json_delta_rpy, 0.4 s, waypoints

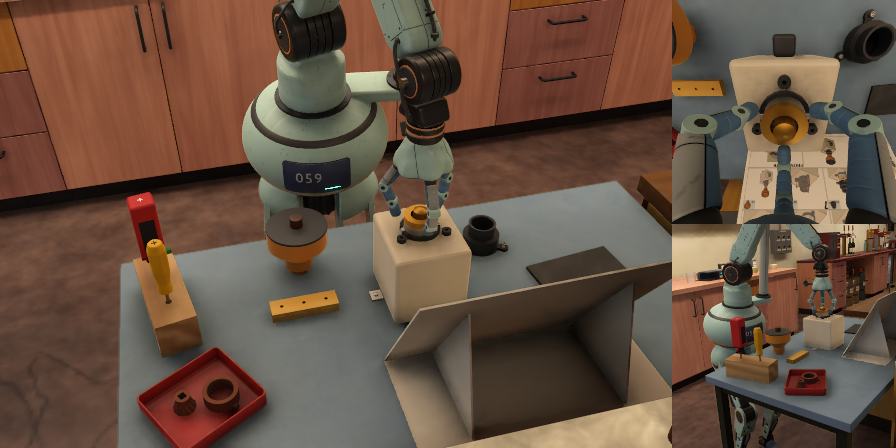R 382 173 174, 0 0 -100, 34 94 0, 66, tips 0 -41 146, 35 21 146, -35 20 147. Base. Camera 1325 11 886, -79 2 -61, 4 100 -3

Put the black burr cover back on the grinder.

{"arm": {"position": {"x": -0.5, "y": 0.8, "z": 18.0}, "rotation": {"roll": 0.1, "pitch": 0.3, "yaw": -0.4}, "grip": 0.48, "thumb": {"thumb_x": 0.0, "thumb_y": -1.0, "thumb_z": 0.0}, "index": {"index_x": 0.8, "index_y": 0.6, "index_z": 0.0}, "middle": {"middle_x": -0.9, "middle_y": 0.4, "middle_z": 0.0}}, "base": {"forward": -0.5, "left": -0.3, "turn_left": 0.0}}
